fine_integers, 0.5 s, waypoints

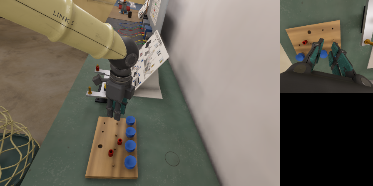R 796 -209 987, -1 0 -100, 51 86 0, 26. Camera 762 -584 1390, 21 75 -62, 98 -13 17
79630,-20894,98690,-8279,-30243,-36,2599

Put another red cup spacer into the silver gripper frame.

78262,-31272,93502,-7373,-30399,1,2599
